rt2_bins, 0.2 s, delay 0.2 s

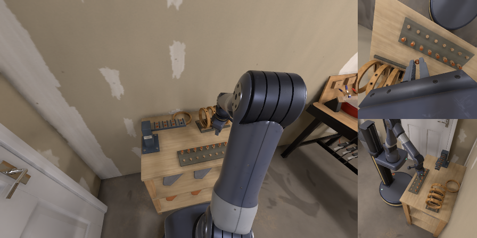R 474 -159 151, 7 -6 -100, -71 70 -9, 13. Base. Head -10 43. Camera 23 139 711, 72 -12 -68, -17 -99 0

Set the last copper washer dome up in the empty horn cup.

0 135 150 141 125 125 158 254 128 128 128 128 128
